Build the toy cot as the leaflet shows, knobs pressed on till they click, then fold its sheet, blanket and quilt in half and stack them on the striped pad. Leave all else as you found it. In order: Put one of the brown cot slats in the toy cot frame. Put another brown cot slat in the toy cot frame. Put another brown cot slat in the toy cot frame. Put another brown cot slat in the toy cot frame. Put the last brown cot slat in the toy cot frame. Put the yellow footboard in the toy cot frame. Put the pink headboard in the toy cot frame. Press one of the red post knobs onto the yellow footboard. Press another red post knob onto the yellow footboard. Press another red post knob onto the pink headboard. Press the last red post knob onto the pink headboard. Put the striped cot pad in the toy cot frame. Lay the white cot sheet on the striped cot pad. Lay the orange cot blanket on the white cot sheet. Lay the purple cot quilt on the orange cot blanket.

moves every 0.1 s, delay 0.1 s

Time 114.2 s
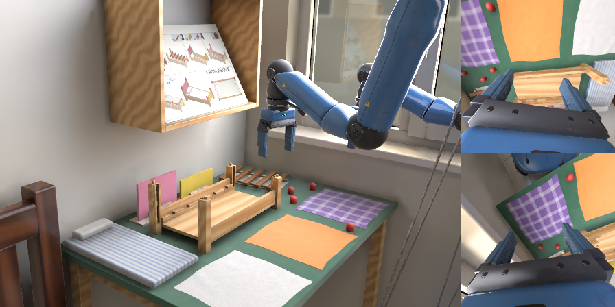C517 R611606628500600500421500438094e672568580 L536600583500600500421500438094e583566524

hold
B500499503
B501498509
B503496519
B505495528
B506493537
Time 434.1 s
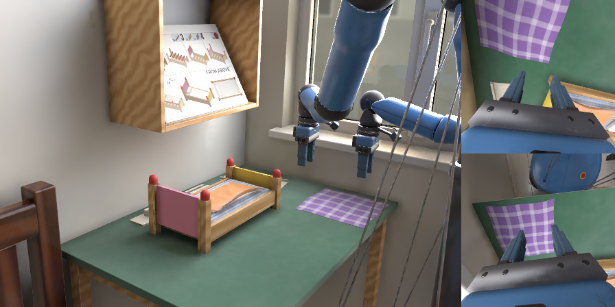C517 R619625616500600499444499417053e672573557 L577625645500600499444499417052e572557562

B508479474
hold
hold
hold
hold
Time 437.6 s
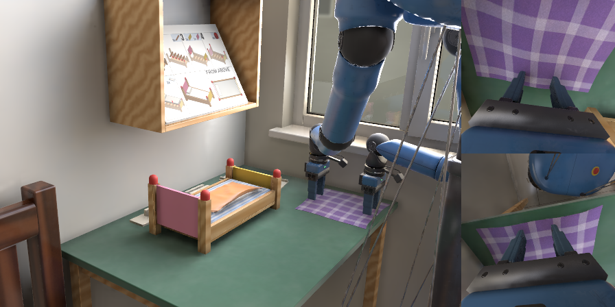C517 R622662620500600500442500419053e675601560 L581662650500600500442500419052e577581573

R500503501 L500503500
L500501500
L500500500
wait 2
L500501500
R500501499 L500502500
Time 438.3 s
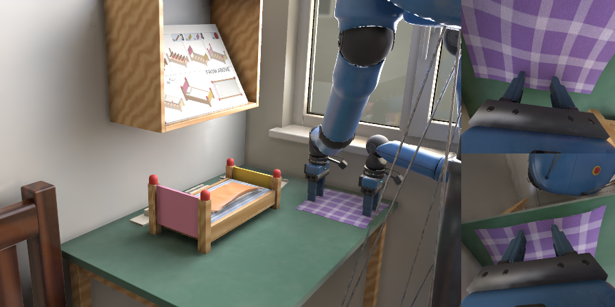C517 R622662621500600500442500419053e675601560 L581663650500600500442500419052e577581574

R500503499 L500503500
R500503500 L500503500
R500502500 L500503500
hold
hold
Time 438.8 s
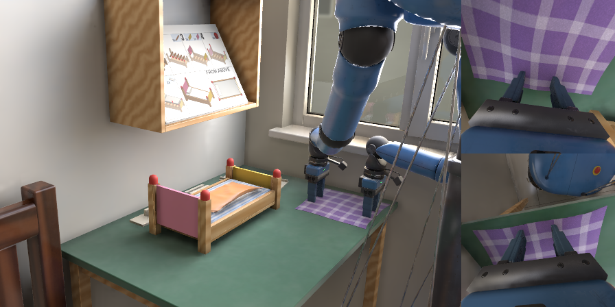C517 R622663620500600500442500419053e675601560 L581663650500600500442500419052e577580574

R500503500
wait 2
R500502500499501500497 L500503500500501500497
hold
R500502500500500500500
hold
L500502499499500500497
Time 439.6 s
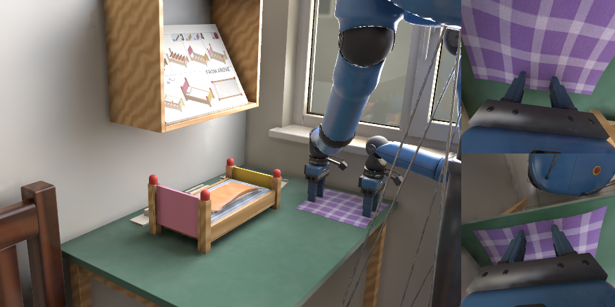C517 R622663620500600500442500419050e675602561 L581663650500600500441500419049e577580574

R500502500500500500497
L500503500500500500497
R500502500500500500497
L499503499500500500497
R500501501500500500497
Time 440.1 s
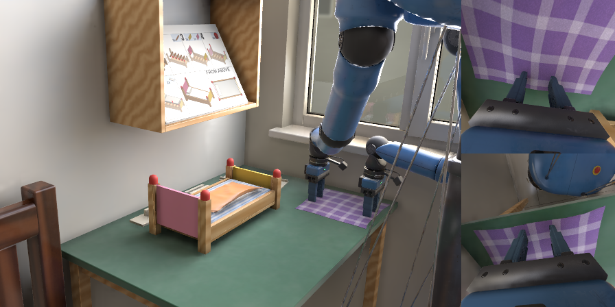C517 R622663620500600500441500419046e675602561 L581663650500600500441500419042e577580574

L500503499499500500497
R500502501500500500497
L500504499500500500497
R500502500500500500497
L499504499499500500497
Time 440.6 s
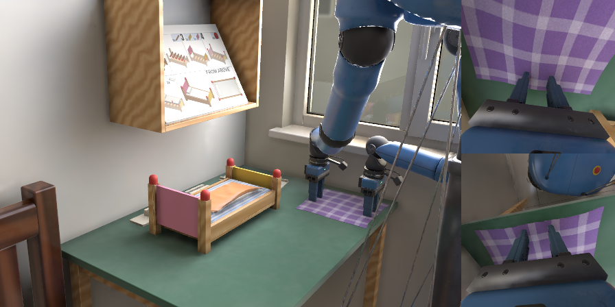C517 R622663620500600500441500419038e675602561 L581663651499600501441500419037e577580574

R500502501500500500497
L500504499500500500497
R500502500500500500497
L499504498499500500497
R500501501500500500497
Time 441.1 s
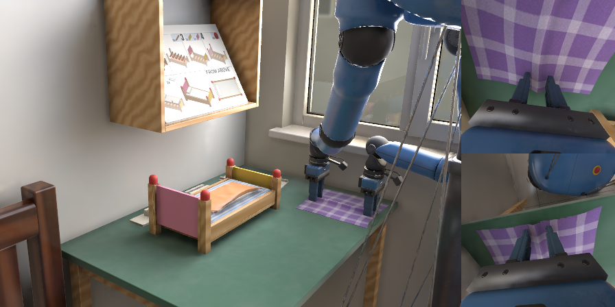C517 R622663620500600500441500419031e675601561 L581663651499600500441500419031e577580575

R500502501 L500505499499500499497
R500502500500500500497
L499504498500500500497
R500502501499500500497
L500505499499500500497
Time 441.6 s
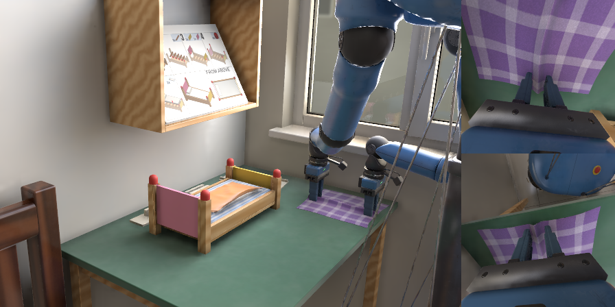C517 R622663620500600499441500419025e674602561 L581663650500600500441500419024e577580574

R500501500500500500497
L500505499500500500497
R500502501500500500497
L499505498499500500497
R500502500500500500497
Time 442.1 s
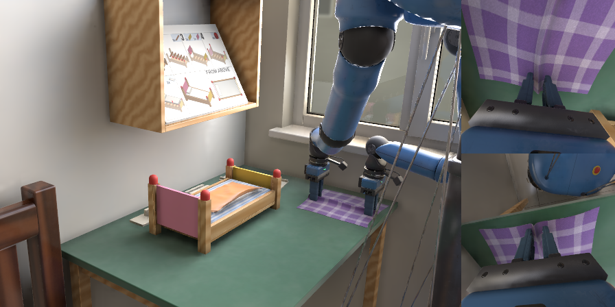C517 R622663620500600500441500419018e675602561 L581663651499600500441500419020e577580575

L500504499500500500497
R500502501500500500497
L499505498499500499497
R500502500500500500497
L500504499499500500497
